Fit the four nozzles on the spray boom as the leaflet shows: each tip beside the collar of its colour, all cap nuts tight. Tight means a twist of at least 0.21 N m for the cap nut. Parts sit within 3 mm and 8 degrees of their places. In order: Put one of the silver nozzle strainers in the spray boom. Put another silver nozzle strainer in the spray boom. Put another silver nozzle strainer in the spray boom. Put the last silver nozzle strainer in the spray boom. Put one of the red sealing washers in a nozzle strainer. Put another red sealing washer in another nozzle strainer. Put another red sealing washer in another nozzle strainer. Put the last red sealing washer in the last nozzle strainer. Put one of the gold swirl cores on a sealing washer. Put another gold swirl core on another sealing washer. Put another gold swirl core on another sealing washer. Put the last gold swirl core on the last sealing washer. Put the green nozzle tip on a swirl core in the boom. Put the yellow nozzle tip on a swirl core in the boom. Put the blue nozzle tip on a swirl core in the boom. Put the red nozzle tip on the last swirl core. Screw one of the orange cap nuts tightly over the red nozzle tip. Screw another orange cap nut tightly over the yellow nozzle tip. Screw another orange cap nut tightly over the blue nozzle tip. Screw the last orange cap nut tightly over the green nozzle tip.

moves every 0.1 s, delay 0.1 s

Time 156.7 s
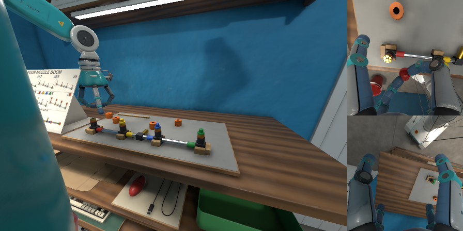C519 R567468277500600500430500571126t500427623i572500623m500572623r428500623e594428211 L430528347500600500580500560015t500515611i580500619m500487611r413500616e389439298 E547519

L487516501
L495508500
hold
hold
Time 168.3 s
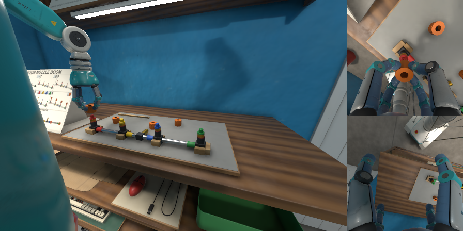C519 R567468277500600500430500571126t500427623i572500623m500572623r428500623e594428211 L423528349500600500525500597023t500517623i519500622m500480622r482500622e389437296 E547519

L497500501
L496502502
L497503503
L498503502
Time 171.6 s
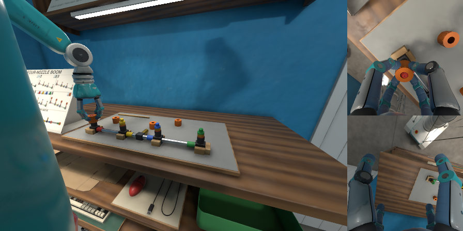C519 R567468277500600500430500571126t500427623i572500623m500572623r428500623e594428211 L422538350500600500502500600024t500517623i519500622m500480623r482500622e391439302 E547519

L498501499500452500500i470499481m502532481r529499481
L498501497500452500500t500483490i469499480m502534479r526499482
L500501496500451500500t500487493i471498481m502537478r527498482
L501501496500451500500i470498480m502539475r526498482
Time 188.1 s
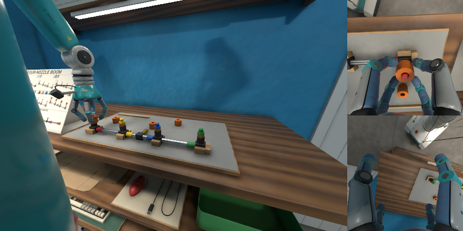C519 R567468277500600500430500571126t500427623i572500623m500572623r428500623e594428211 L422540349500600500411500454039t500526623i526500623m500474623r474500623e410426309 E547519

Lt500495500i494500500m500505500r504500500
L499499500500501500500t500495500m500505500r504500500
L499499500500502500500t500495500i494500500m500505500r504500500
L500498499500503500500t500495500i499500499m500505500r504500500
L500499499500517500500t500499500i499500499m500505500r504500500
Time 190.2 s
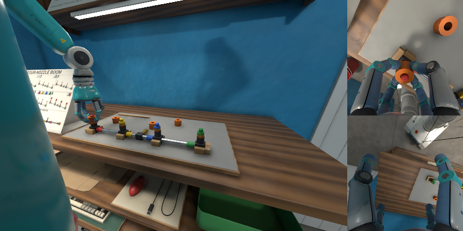C519 R567468277500600500430500571126t500427623i572500623m500572623r428500623e594428211 L422540349500600500545500589023t500518623i520500622m500481623r482500622e398433305 E547519

L499500500500546501500
L499500501500546501500
L499500501499547500500
L499500501499547500500
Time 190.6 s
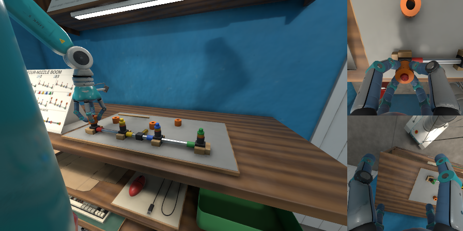C519 R567468277500600500430500571126t500427623i572500623m500572623r428500623e594428211 L422540349500600500592500540023t500518623i520500622m500481623r482500622e396435305 E547519

L499500501500546500500
L499499501500546500500
L499500501500547500500
L500500501500547500500
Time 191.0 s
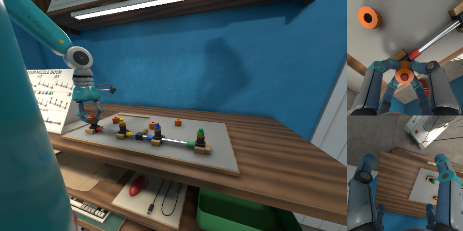C519 R567468277500600500430500571126t500427623i572500623m500572623r428500623e594428211 L422540349500600500596500473023t500518623i520500622m500481623r482500622e395436304 E547519

L500499500500547500500
L500499501500546500500
L500500500500546500500
L500500500500547500500
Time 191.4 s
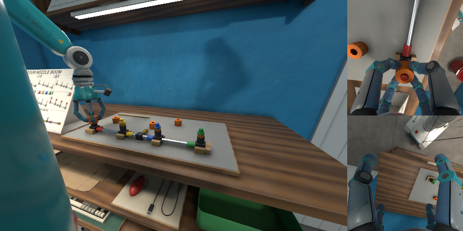C519 R567468277500600500430500571126t500427623i572500623m500572623r428500623e594428211 L422540349500600500556500417023t500518623i520500622m500481623r482500622e394437304 E547519

L500500500500547500500
L500500500500547501500
L501500500500535501500
L501500500500516500500i470499481m501532479r528499482
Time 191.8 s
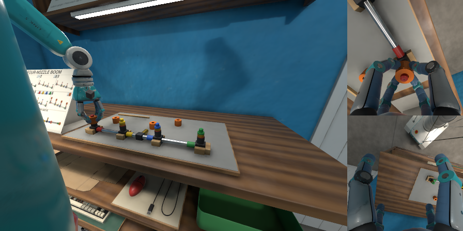C519 R567468277500600500430500571126t500427623i572500623m500572623r428500623e594428211 L421540349500600500491500400023t500518623i520500622m500481623r482500622e393438303 E547519

Li470499481m501532479r528499482
Li470499481m501531479r528499482
Lt500479489i471499483m501530481r527499483
Lt500490495i485499493m501516492r514499493
L500499500500499500500t500501500i500500501m500500501r500500501
L500499500500498500500t500502500i501500500m500499500r499500500
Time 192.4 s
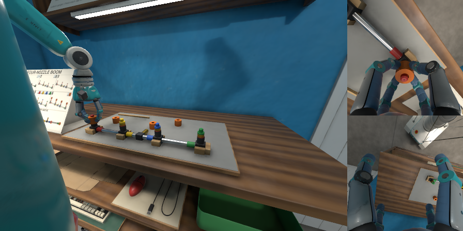C519 R567468277500600500430500571126t500427623i572500623m500572623r428500623e594428211 L422540349500600500476500403024t500519623i520500623m500481623r482500622e393438303 E547519

L500499500500497500500t500502500i502500500m500497500r497500500
L500499500500484500500t500503499i503500499m500497499r497500499
L500499500500462499500t500505500i505500500m500494500r495500500
L500499499501448499500m500495500r495500500
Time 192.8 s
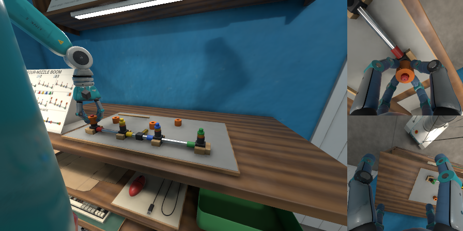C519 R567468277500600500430500571126t500427623i572500623m500572623r428500623e594428211 L422540349500600500494500400031t500522623i523500623m500478623r479500622e393438303 E547519

L499499499501444500500i503500500
L500499500500445500500i501500500
L500499500500444499500
L499499500501444499500e501499500
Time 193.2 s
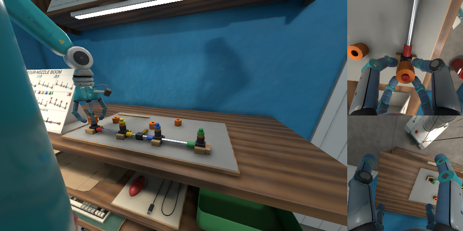C519 R567468277500600500430500571126t500427623i572500623m500572623r428500623e594428211 L422540350500600500569500427039t500526623i526500623m500474623r475500623e395436304 E547519

L499498499501444500500
L500498499500444500500
L500499500500444500500
L499499500501444500500
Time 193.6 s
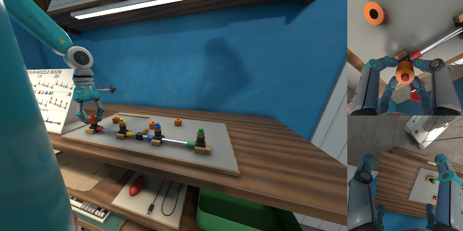C519 R567468277500600500430500571126t500427623i572500623m500572623r428500623e594428211 L422540349500600500600500502039t500526623i526500623m500474623r474500623e396435305 E547519

L499498500501444499500
L500498499501444499500
L500499500501444500500
L500499500500444500500
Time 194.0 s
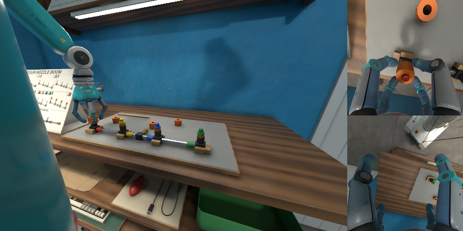C519 R567468277500600500430500571126t500427623i572500623m500572623r428500623e594428211 L422540349500600500566500575039t500526623i526500623m500474623r474500623e398433305 E547519

L499498500501444499500e505497502
L499498500501444499500
L499499499500444500500
L500499500500445500500
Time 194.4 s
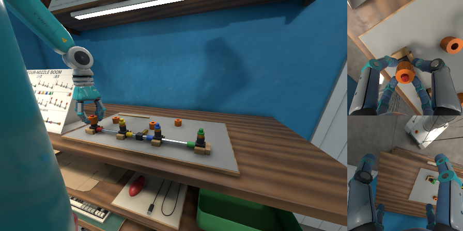C519 R567468277500600500430500571126t500427623i572500623m500572623r428500623e594428211 L422540349500600500488500599039t500526623i526500623m500474623r474500623e401431306 E547519

L500499500501445500500
L500499499501444500500
L500499499501444499500
L500498500501444499500
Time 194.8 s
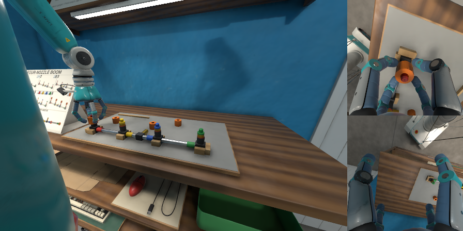C519 R567468277500600500430500571126t500427623i572500623m500572623r428500623e594428211 L422541349500600500419500559039t500526623i526500623m500474623r474500623e406429308 E547519

L500498500501444499500e512495503
L500498500501444499500
L499499500500445499500
L499499500500459500500
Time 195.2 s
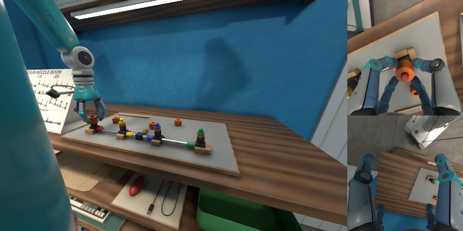C519 R567468277500600500430500571126t500427623i572500623m500572623r428500623e594428211 L422540349500600500402500480039t500526623i526500623m500474623r474500623e411426310 E547519

L500499500500481500500
hold
hold
hold
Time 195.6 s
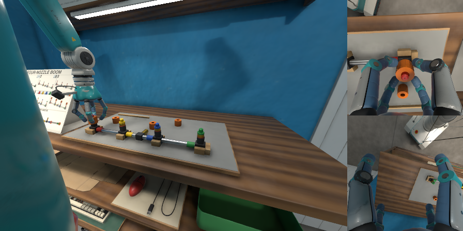C519 R567468277500600500430500571126t500427623i572500623m500572623r428500623e594428211 L422540350500600500411500454039t500526623i526500623m500474623r474500623e415425311 E547519

hold
Lt500495500i496500500m500505500r504500500
hold
L499499499500501500500t500495500i496500500m500505500
L500499499500502500500t500495500i496500500m500505500r504500500
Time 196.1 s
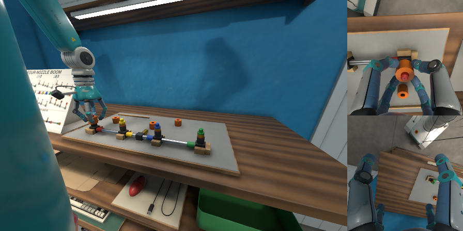C519 R567468277500600500430500571126t500427623i572500623m500572623r428500623e594428211 L422540349500600500411500454032t500522623i524500623m500477623r477500623e415425311 E547519

L500499499500506500500t500495500i495500500m500505500r504500500
L500499500500522500500t500500499i498500500m500505500
L500500500500538500500i501500500m500501500r504500501
L499500500500545500500t500500499r504500500
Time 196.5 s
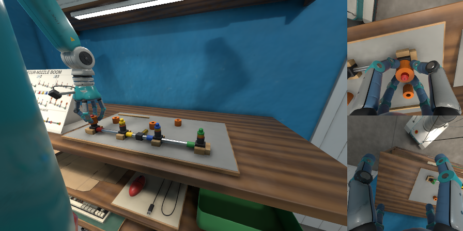C519 R567468277500600500430500571126t500427623i572500623m500572623r428500623e594428211 L422540349500600500403500476027t500521624i522500624m500480624r480500623e414426310 E547519

L499500499499547501500t500498500i497500499m500504499r501500500
L499500499499546501500t500489496i484500493m500517492r513500493
L499500499499546500500t500484492i475500487m500525486r521500487
L499500499500546500500t500484492i475500487m500525486r522500487
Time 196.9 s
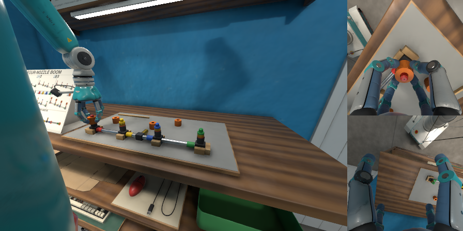C519 R567468277500600500430500571126t500427623i572500623m500572623r428500623e594428211 L422541349500600500410500543025t500520623i522500623m500481624r482500623e408428309 E547519

L498499499500547501500t500483491i473500485m500527484r523500486
L498499499500546501500t500482490i470500483m500530481r525500484
L498500500500546501500t500480488i468500480m500532478r527500482
L498500500500547500500
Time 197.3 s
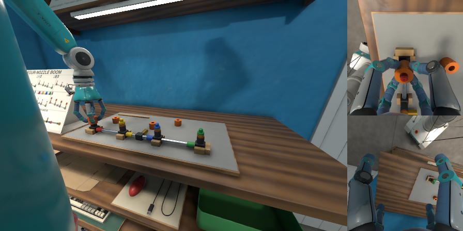C519 R567468277500600500430500571126t500427623i572500623m500572623r428500623e594428211 L422541349500600500458500591024t500519622i521500623m500482623r484500622e403430308 E547519

L497501500499546500500i468500481m500532479
L497501501499546501500
L497500501500546501500
L497500501500547500500
